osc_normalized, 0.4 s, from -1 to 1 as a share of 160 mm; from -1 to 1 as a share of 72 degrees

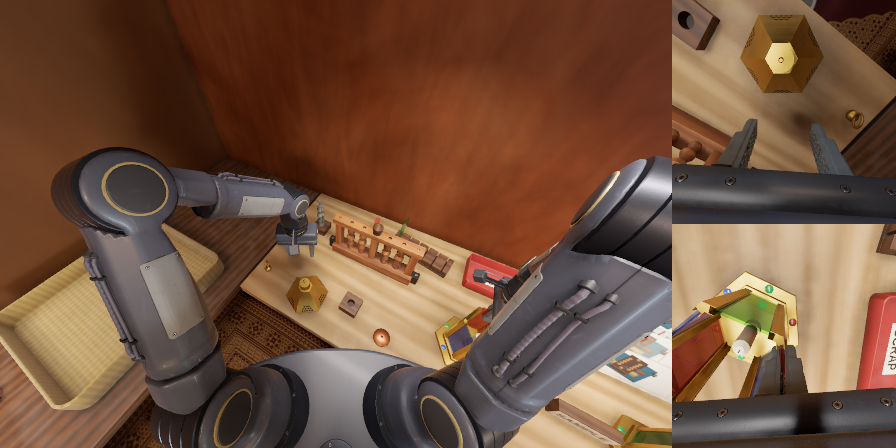R 257 -411 133, 0 0 -100, 89 -45 0, 2. L 442 108 161, 0 0 -100, 0 100 0, 55. Base. Head 0 50. Camera 48 0 769, 64 0 -77, 0 -100 0

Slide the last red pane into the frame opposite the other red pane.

[-0.005, -0.002, -0.057, -0.001, 0.002, 0.000, 0.67, 0.000, 0.000, 0.000, 0.000, 0.000, 0.000, -0.01, 0.000, 0.000, 0.000, 0.000, 0.000]
